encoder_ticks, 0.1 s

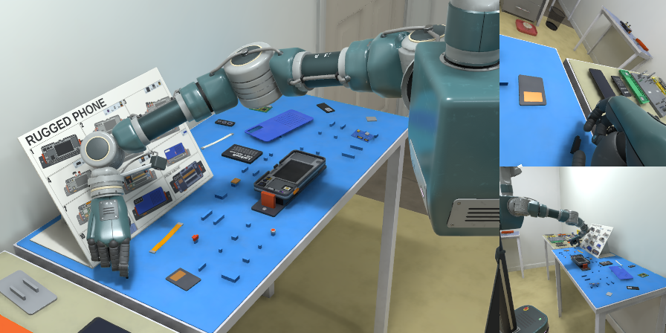R joints 75 31 -100 49 136 -70 -101, 599 -138 15, -1 6 -100, -22 97 6, 16, tips 17 25 106, 17 69 108, 6 43 74, -10 40 66, -21 39 60. Torso joints 703. Base. Camera 288 830 799, 6 -86 -50, -100 -5 -3
2903,2402,905,2606,3593,1255,902,16,17,25,106,17,69,108,6,43,74,-10,40,66,-21,39,60,703,0,0,2048

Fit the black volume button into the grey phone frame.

2899,2402,906,2606,3589,1260,899,16,17,25,106,17,69,108,6,43,74,-10,40,66,-21,39,60,703,0,0,2048
